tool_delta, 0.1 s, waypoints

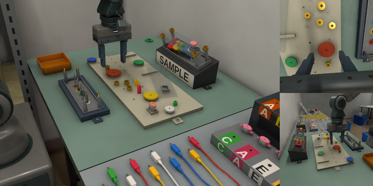R -81 391 824, 0 100 0, -87 0 -49, 59. Camera 1275, 1 53 85, 100 -1 0

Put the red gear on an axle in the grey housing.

R500500502500500501500
